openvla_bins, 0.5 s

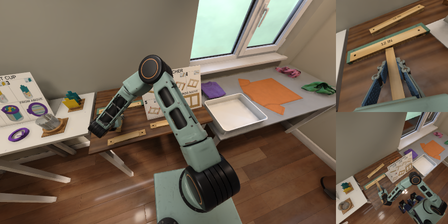R -336 35 773, -12 -13 98, 99 -12 10, 29. Base. Camera 643, 0 -64 -77

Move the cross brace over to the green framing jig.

133 120 134 127 111 107 0 128 128 128
